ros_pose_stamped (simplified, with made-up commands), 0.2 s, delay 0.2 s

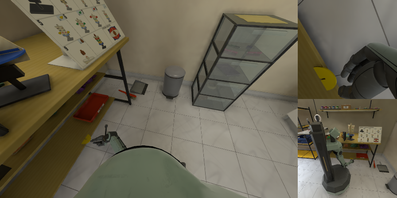R 490 432 105, 2 99 -16, 17 -16 -97, 19, tips 20 37 149, 31 75 150, 8 75 150, -13 48 79. Base. Head -10 49. Camera 107 -13 1049, 64 -11 -76, -17 -99 0
pose: {position: {x: 0.4902, y: 0.4324, z: 0.1049}, orientation: {x: -0.759, y: -0.057, z: -0.064, w: 0.645}}
gripper: {position: 0.0189}
thumb: {thumb_x: 0.0198, thumb_y: 0.0371, thumb_z: 0.1490}
index: {index_x: 0.0307, index_y: 0.0751, index_z: 0.1498}
middle: {middle_x: 0.0081, middle_y: 0.0750, middle_z: 0.1496}
ring: {ring_x: -0.0134, ring_y: 0.0485, ring_z: 0.0793}
base: {forward: 0.0000, left: 0.0000, turn_left: 0.000}
head: {pan: -0.173, tilt: 0.859}

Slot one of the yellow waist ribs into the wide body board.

pose: {position: {x: 0.4959, y: 0.4465, z: 0.0791}, orientation: {x: -0.743, y: 0.067, z: -0.064, w: 0.663}}
gripper: {position: 0.0193}
thumb: {thumb_x: 0.0194, thumb_y: 0.0364, thumb_z: 0.1487}
index: {index_x: 0.0307, index_y: 0.0755, index_z: 0.1498}
middle: {middle_x: 0.0081, middle_y: 0.0757, middle_z: 0.1495}
ring: {ring_x: -0.0134, ring_y: 0.0477, ring_z: 0.0798}
